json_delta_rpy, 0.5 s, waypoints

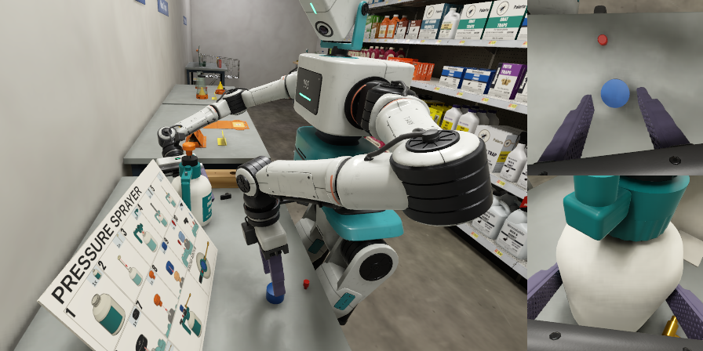R 459 -55 61, -33 75 -58, 92 40 0, 123. L 264 290 57, -20 -3 -98, -13 99 0, 59. Base. Camera 399 787 536, -17 -90 -41, -98 16 6

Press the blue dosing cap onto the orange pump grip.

{"right": {"position": {"x": 0.0, "y": 0.0, "z": 0.1}, "grip": 0.92}, "left": {"position": {"x": -8.3, "y": -1.8, "z": -38.0}, "rotation": {"roll": 0.0, "pitch": -0.1, "yaw": -0.1}, "grip": 0.45}}
